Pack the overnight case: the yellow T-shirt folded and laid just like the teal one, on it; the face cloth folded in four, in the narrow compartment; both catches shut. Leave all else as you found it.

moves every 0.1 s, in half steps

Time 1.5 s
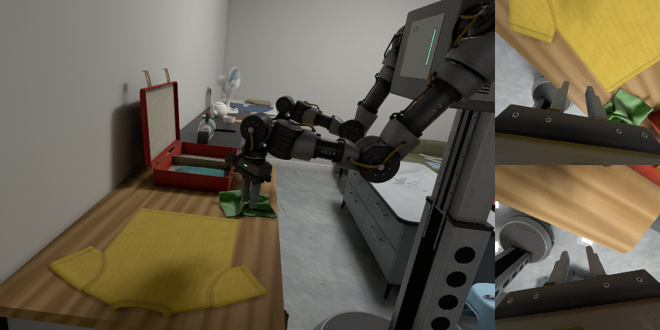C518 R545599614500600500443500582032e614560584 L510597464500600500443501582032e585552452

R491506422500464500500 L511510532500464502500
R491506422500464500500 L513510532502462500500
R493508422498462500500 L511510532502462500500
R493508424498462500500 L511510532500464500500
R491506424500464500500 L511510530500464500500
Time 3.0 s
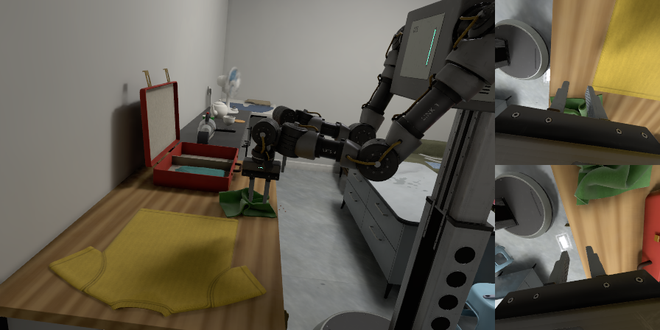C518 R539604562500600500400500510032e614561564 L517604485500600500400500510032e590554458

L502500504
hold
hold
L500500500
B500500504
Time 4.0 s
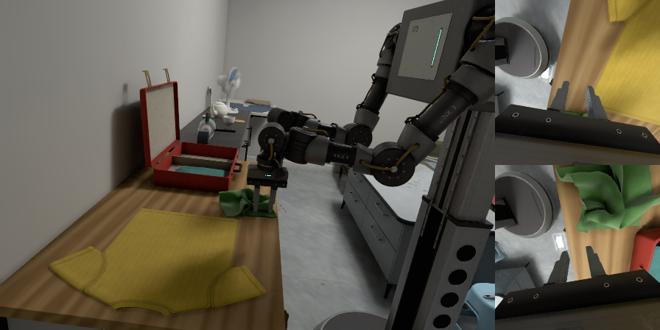C518 R532604545500600500400500495032e608561558 L521604467500600500400500495032e595554451

R500498498 L502500498 B500500567
B500500574
R500500498 L502500498 B500500576
R500500498 B500500577
B500500575
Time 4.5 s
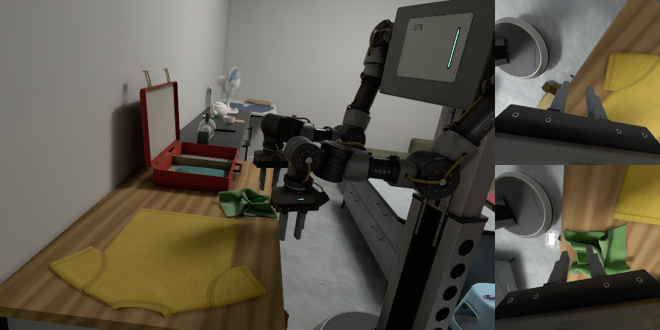C518 R526604509500600500405500468032e596560543 L537604431500600500405500468032e613554437

B500500570
B500500563
B500500555
R500500504 B500500543
L498500504 B500500531
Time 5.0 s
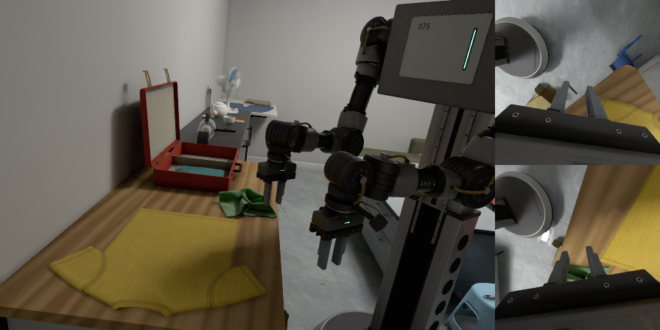C518 R529604482500600500414500449032e589560529 L555604408500600500414500449032e629554429

B500500518
B501500507
R498500504 L498498502 B506500500
B515500499
B524500499
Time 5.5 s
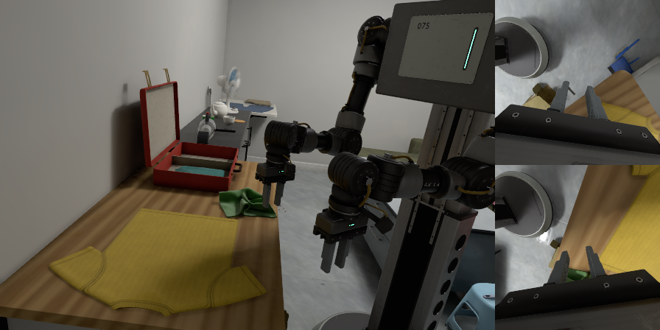C518 R526603478500600500415500447032e586561525 L554603405500600500415500448032e629554426

B532500499
B540500499
R498502498 B546500500
B553500500
B558500499
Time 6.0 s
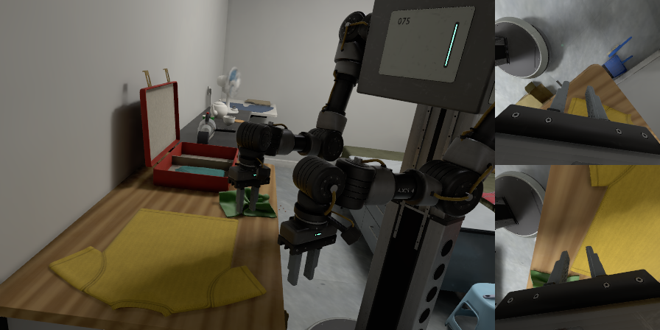C518 R505603466500600500415500448032e567561514 L533603392500600500415500448032e610554415

B564500499
B567500500
B570500500
B570500500
B571500499
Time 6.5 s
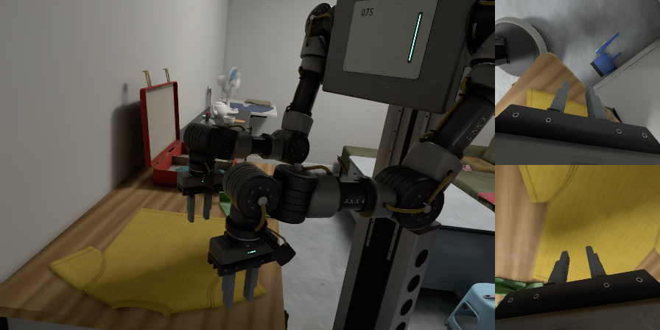C518 R474604446500600500415500448032e536561495 L501604372500600500415500448032e579554396

B570500499
B568500500
B565500500
B562500500
B556500500
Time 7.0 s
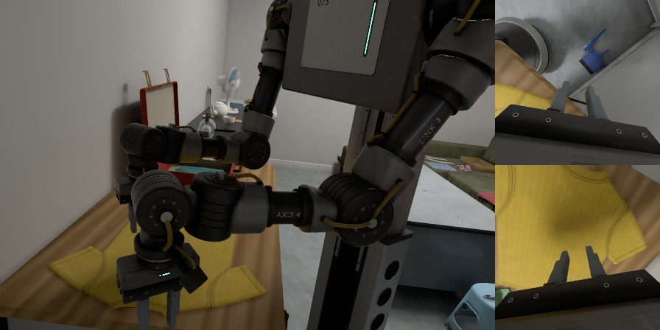C518 R443604428500600500415500448032e505561476 L471604354500600500415500448032e548554377

B550500500
B543500499
B536500499
B528500500
B519500500
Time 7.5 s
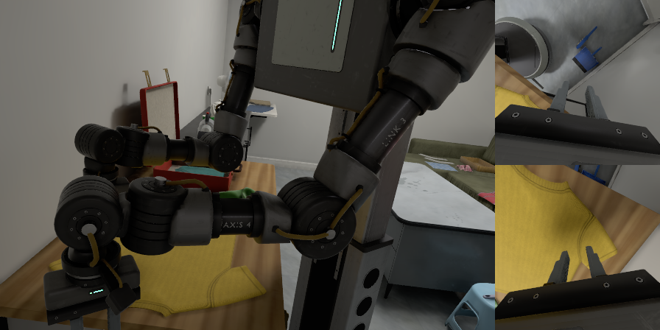C518 R426604418500600500415500448032e487561465 L454604344500600500415500448032e529554366

B510500500
B504500498
B500500489
B499500476
L498500502 B500500462
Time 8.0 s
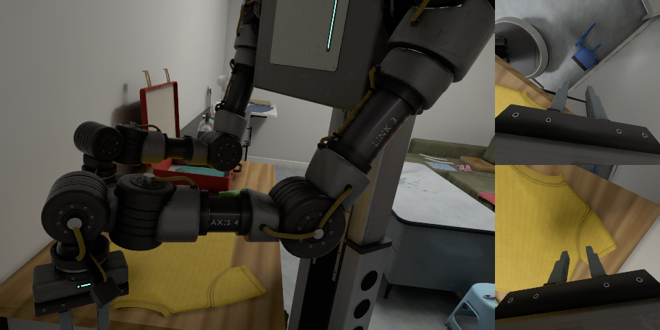C518 R425603423500600500412500452032e485561466 L449603348500600500412500452032e525554365

B500500451
R496502504 L496500504 B500500441
B500500433
L500498502 B500500427
R502498502 B500500425
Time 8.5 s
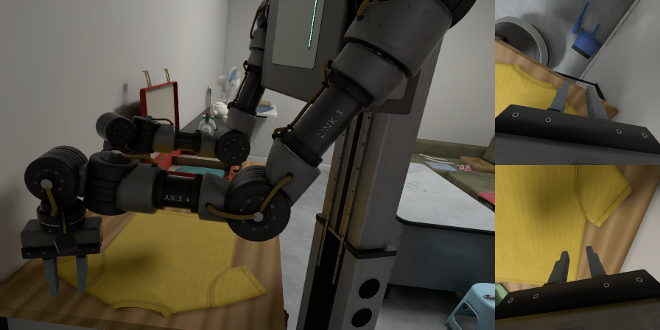C518 R423604455500600500403500474032e492561480 L428604376500600500403500474032e508554374

B500500422
B500500426
B500500429
B500500435
B500500444
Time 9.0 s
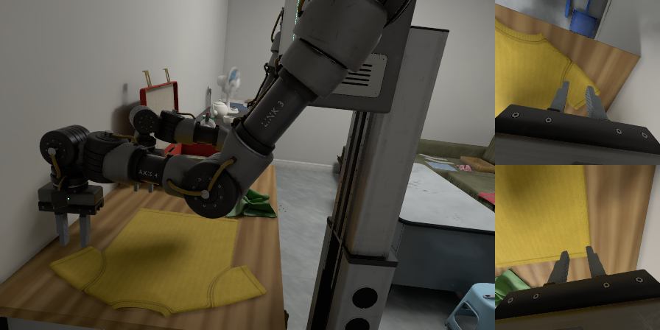C518 R431604488500600500400500500032e505561495 L415604411500600500400500500032e491553388

B500500456
R500500496 B500500467
L500500496 B500500480
hold
R498498496 L502500496
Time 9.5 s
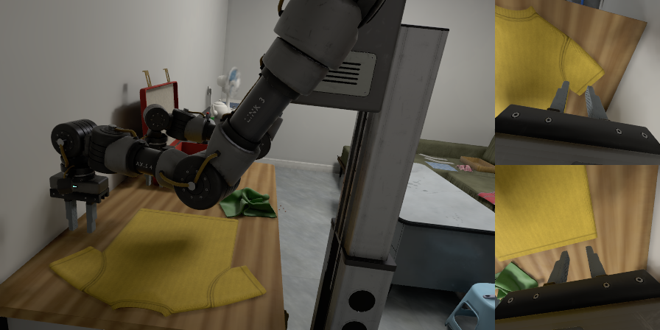C518 R435604498500600500400500509032e511561500 L413604422500600500400500509032e486554395

hold
R500500500
hold
hold
hold
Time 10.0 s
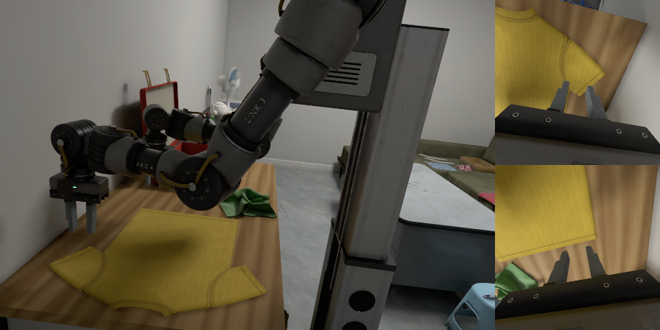C518 R435604498500600500400500509032e510561500 L413604422500600500400500509032e486554395

hold
R496506500 L494506502
R490514500 L486512504
R486518502 L480516505
R484522501500498500500 L478520507500498500500
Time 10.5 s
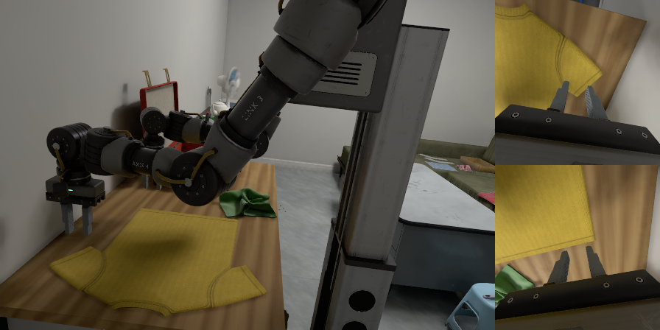C518 R433607498500600500400500508032e509560501 L410606423500600500400500509032e484552396

R484526501 L478524507
R484526499 L478524505
R484528499 L480528503
R486530502500498500500 L482530503500498502500
R488530502 L486530504
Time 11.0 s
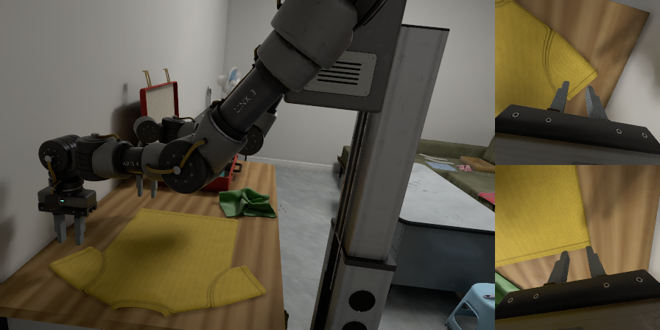C518 R429615498501600500400501507032e505559505 L405614424500600500400500507032e478548399

R490530500500498502500 L486530504500498500500
R494530500 L490530504
R496528502 L492528502
R496526500 L496528500
R498526500 L496526500
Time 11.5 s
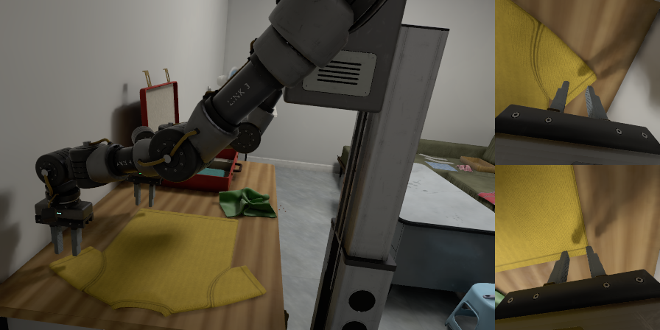C518 R427622498500600500400500506032e503558508 L403622425500600500400500506032e473544402

R498522500 L498524500
R500518500 L500520500
R500510500 L500512500
hold
hold
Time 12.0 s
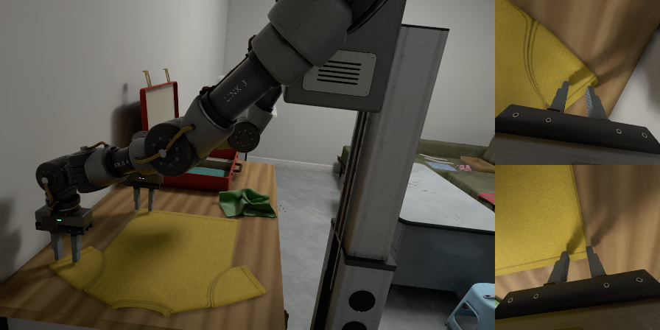C518 R427626498500600500400500506032e502557509 L402626425500600500400500506032e471541402

R502500500
hold
hold
hold
R500504500 L500504500
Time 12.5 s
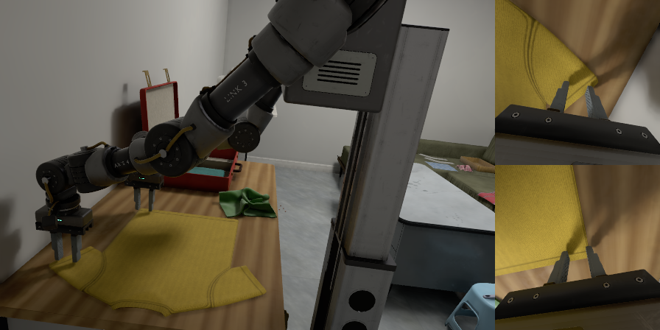C518 R427626498500600500400500506032e502557509 L402626425500600500400500506032e471542402

R500506500 L500506500
R500506500 L500506500
R500504500 L500504500
R500504500 L500504500
R500506500 L500506500
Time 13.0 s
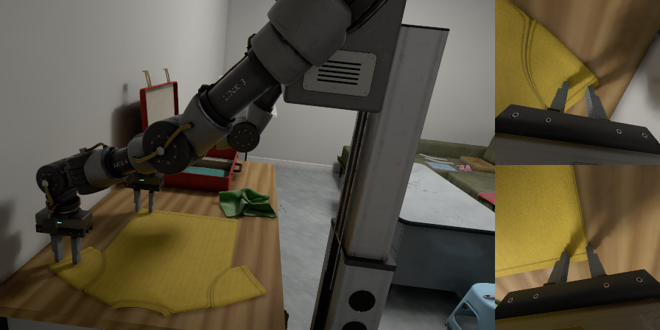C518 R427627498500600500400500506032e501557510 L402627424500600500400500506032e470541403

R500506500 L500506500
R500506500 L500506502
R500506500 L500506500
R500506500 L500506500
hold
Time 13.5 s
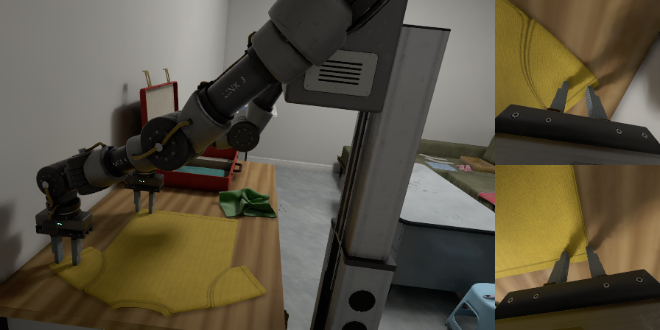C518 R427628498500600500400500506032e501557510 L402628425500600500400500506032e468539403

hold
L502506500
hold
hold
R500506500500500500493 L502506500500498500494
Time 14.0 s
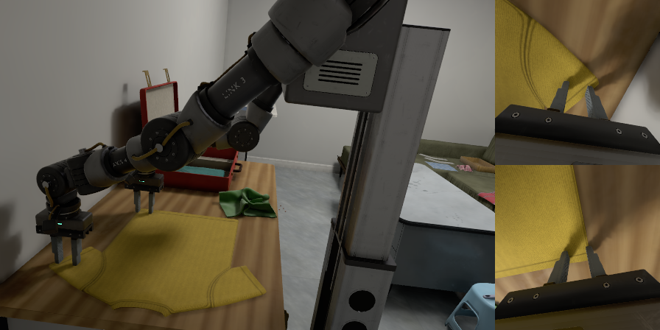C518 R427628498500600500400500506032e501557510 L402628425500600500400500506032e469539403

R502506500 L504506500
R504506500 L506506500500500500490
R504506498500500500497 L506508498
R506506498500500500491 L506508498500500498497
R506506500500500500496 L508506498
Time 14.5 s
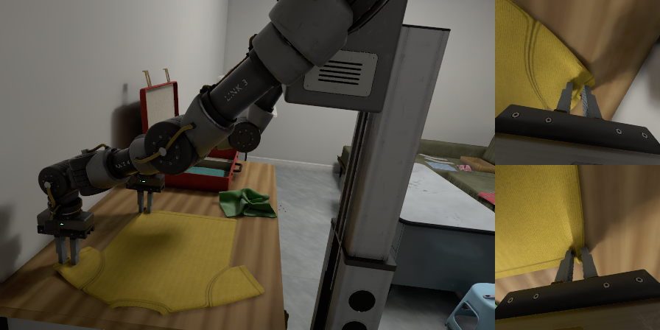C518 R428628498500600500400500506016e502557510 L403628425500600500400500506019e470541403

R506506500500500500492 L508506498500500498495
R506506500500500500492 L508508498
R508506500500500500491 L508508498500500500496
R506508500500500500504 L508506498
R506506500 L508506498500500498497
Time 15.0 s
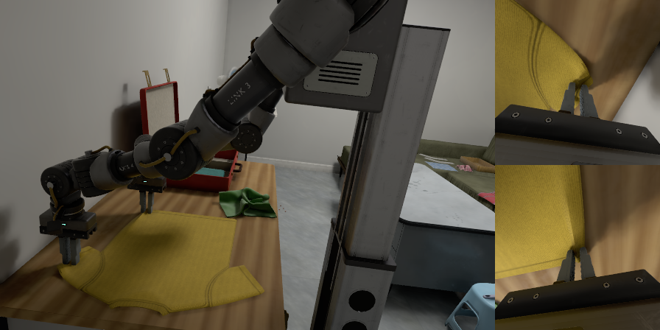C518 R429628498499600500400499506011e503558510 L404628425499600500400499506006e472543402

R506506500500500498497 L508508498
R506506498500500498494 L508508498500500498495
R508506498500500500494
L508508498
R504508500
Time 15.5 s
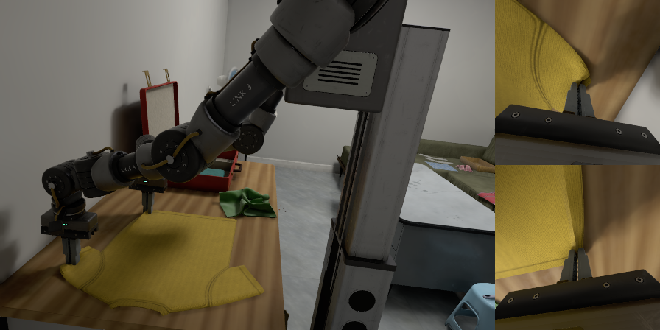C518 R430628498499600500400499506004e504559510 L405628425499600501400499505003e474544402

hold
R504508500500500498490 L504506498
hold
hold
hold
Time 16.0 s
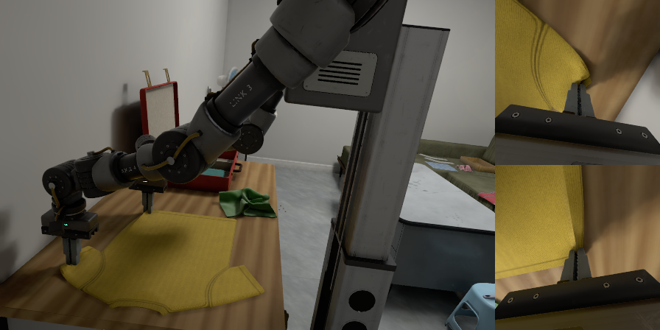C518 R430628498500600500400500506003e504559510 L405628425500600501400500505003e474544402

hold
hold
R504504500 L504498498
R504502500 L508488498
R504498500 L508478498
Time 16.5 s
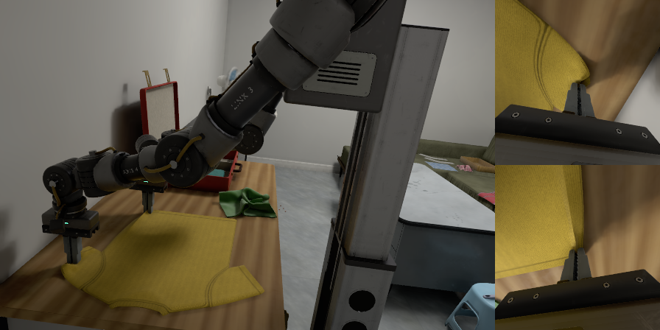C518 R430628498500600500400500506003e505559510 L406626424500600501400500506003e476546402

R506494500 L510474498
R506492500 L512472498
R506490500 L516470499
R506488498 L518468501
R506488498 L522468501
